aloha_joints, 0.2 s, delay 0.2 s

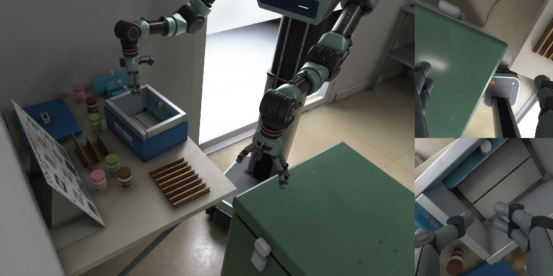R joints 24 25 76 30 -100 -46, 535 -388 1036, 2 12 -99, 75 66 9, 24, tips 0 -21 145, 12 20 147, -12 20 147. L joints 50 0 47 0 -98 90, 656 238 1086, 0 0 -100, 0 -100 0, 126, tips 0 75 145, 12 -74 147, -12 -74 147. Torso joints 942. Base. Camera 1335 468 1806, -64 -40 -66, -58 81 7
[0.879, 0.000, 0.824, 0.000, -1.703, 1.570, 1.00, 0.000, 0.075, 0.145, 0.012, -0.074, 0.147, -0.012, -0.074, 0.147, 0.417, 0.431, 1.322, 0.523, -1.753, -0.811, 0.19, 0.000, -0.021, 0.145, 0.012, 0.020, 0.147, -0.012, 0.020, 0.147, 0.942, 0.000, 0.000, 0.000]

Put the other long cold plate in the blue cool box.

[0.878, 0.001, 0.827, 0.000, -1.704, 1.570, 1.00, 0.000, 0.075, 0.145, 0.012, -0.074, 0.147, -0.012, -0.074, 0.147, 0.265, 0.671, 1.339, 0.719, -1.600, -0.565, 0.19, 0.000, -0.021, 0.145, 0.012, 0.020, 0.147, -0.012, 0.020, 0.147, 0.942, 0.000, 0.000, 0.001]
